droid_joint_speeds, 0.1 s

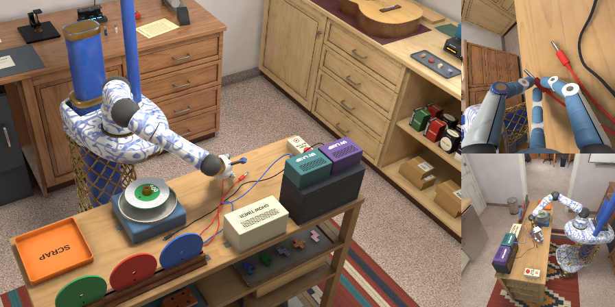R joints 30 67 54 86 -5 63 72, 485 186 46, -36 64 -68, 34 -59 -73, 12, tips 0 -16 147, 12 6 148, -12 5 148. Torso joints 542. Base. Camera 1575 -841 1385, -55 53 -64, 66 75 5

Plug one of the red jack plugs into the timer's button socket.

[-0.06, -0.20, -0.03, 0.03, -0.01, 0.03, 0.15, 1.00, 0.000, 0.000, 0.000, 0.000, 0.000, 0.000, 0.000, 0.000, 0.000, 0.000, 0.000, 0.000, 0.00]
